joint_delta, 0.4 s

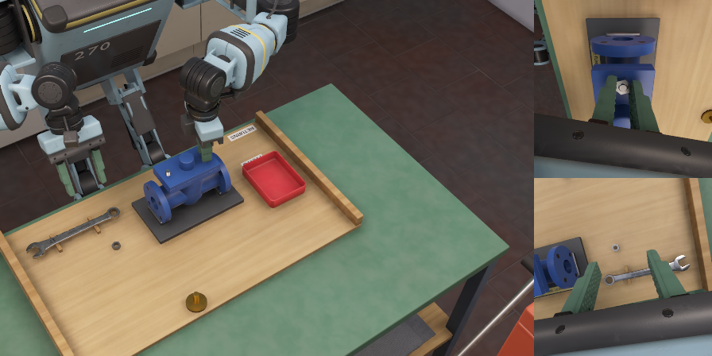R joints 129 55 -82 115 -97 93 61, 521 -259 215, 39 -1 -92, -2 -100 1, 55. L joints 124 10 -84 79 -85 99 147, 531 7 162, 0 1 -100, 98 -22 0, 16. Torso joints 392. Base. Camera 1468 -558 1341, -52 41 -75, 57 82 5

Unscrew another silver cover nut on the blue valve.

L502502497502502496674484
